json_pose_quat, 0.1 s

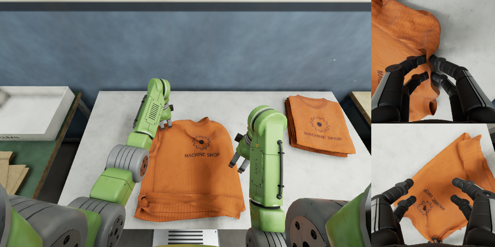R 348 -216 186, 0 0 -100, -82 57 0, 69, tips 19 -43 147, 18 43 146, -18 43 146, -18 -43 146. L 573 103 79, 0 0 -100, 96 27 0, 0, tips 19 -1 146, 18 -17 146, -18 -14 146, -18 2 147. Base. Head 0 57. Camera 102 -1 820, 54 0 -84, 0 -100 0
{"right": {"position": [0.348, -0.216, 0.186], "rotation": [0.002, 0.465, -0.885, 0.000], "gripper": 0.069, "thumb": [0.019, -0.043, 0.147], "index": [0.018, 0.043, 0.146], "middle": [-0.018, 0.043, 0.146], "ring": [-0.018, -0.043, 0.146]}, "left": {"position": [0.573, 0.103, 0.079], "rotation": [0.002, 0.604, 0.797, 0.001], "gripper": 0.000, "thumb": [0.019, -0.001, 0.146], "index": [0.018, -0.017, 0.146], "middle": [-0.018, -0.014, 0.146], "ring": [-0.018, 0.002, 0.147]}, "base": [0.000, 0.000, 0.000], "head": [-0.001, 1.001]}

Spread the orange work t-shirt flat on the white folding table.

{"right": {"rotation": [0.003, 0.465, -0.885, 0.000], "gripper": 0.070}, "left": {"position": [0.571, 0.103, 0.099], "rotation": [-0.001, 0.604, 0.797, 0.000], "thumb": [0.019, -0.031, 0.123], "index": [0.018, 0.027, 0.117], "middle": [-0.018, 0.030, 0.116], "ring": [-0.018, -0.040, 0.111]}}
